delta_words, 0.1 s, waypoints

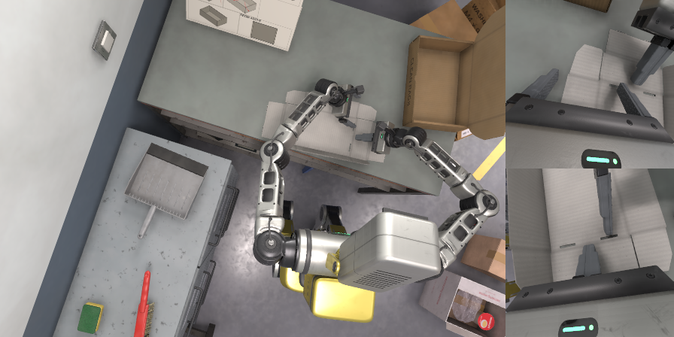R 418 1238 211, -62 77 14, 21 -1 98, 0. L 403 1234 314, 69 70 -18, -20 -5 -98, 109. Base. Camera 1256, 1 100 7, 100 -1 0

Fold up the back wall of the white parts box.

R down 18 near 2 tipnear 1 tipright 1 L down 2 away 1 tipaway 0 B500500500
